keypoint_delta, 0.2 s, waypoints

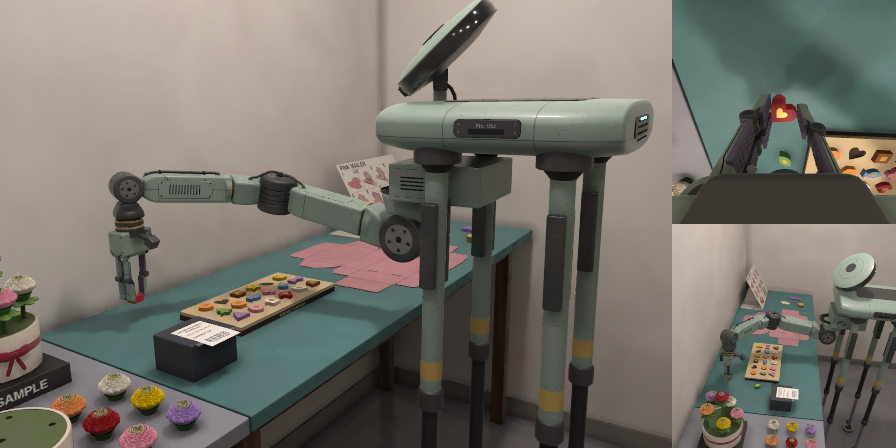R -484 450 1364, -1 100 1, 52 0 85, 33. Base. Camera 1331, 0 22 98, 100 2 0

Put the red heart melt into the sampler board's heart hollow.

R556491523507500501495500497 B500500500
